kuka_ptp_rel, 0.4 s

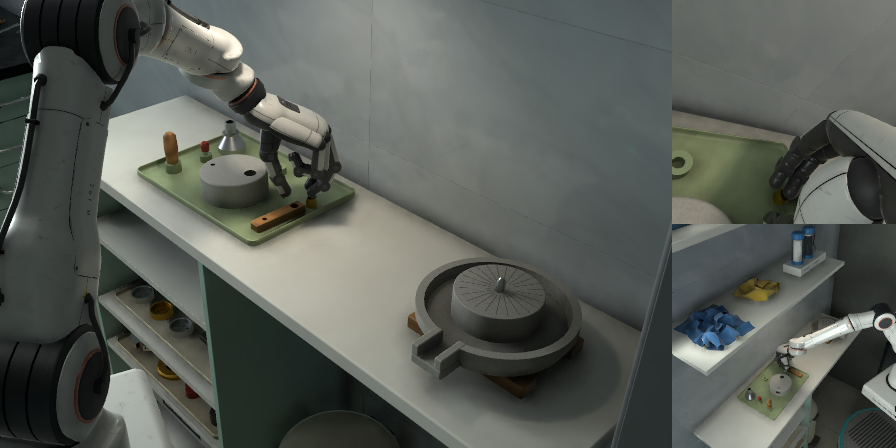R joints -55 31 88 -61 64 75, 534 479 42, 0 0 -100, 98 -22 0, 25, tips 21 43 177, 33 90 178, 9 90 178, -14 57 94, -30 55 85. Torso joints 452. Camera 92 -652 728, 35 77 -53, 91 -42 0

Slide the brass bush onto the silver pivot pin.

PTP_REL {A1 -0.73, A2 2.62, A3 -3.79, A4 0.09, A5 1.55, A6 -0.90}
GRIP(25.2)
